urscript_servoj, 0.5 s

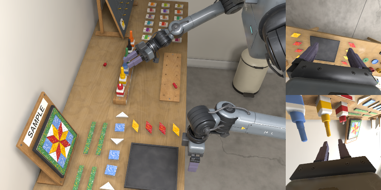R joints -1 37 -28 85 -12 11 27, 525 -213 172, 76 57 -31, -60 80 -1, 33. L joints -36 7 -1 136 28 -100 -23, 220 290 209, 0 0 -100, 0 100 0, 94. Torso joints 697. Base. Camera 335 842 1119, 7 -67 -74, -99 -11 0
servoj([-0.0166, 0.6452, -0.4848, 1.4851, -0.2090, 0.1927, 0.4721]) # right
rq_move(166) # right
servoj([-0.6327, 0.1177, -0.0187, 2.3671, 0.4929, -1.7507, -0.4012]) # left
rq_move(0) # left
set_torso([0.697])
set_base([0.000, 0.000, 0.0000])

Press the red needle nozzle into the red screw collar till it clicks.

servoj([0.3676, 0.8181, -0.7046, 1.6315, -0.9445, -0.2811, 0.6624]) # right
servoj([-0.6340, 0.1192, -0.0197, 2.3674, 0.4926, -1.7498, -0.3993]) # left
set_base([0.000, 0.000, -0.0001])
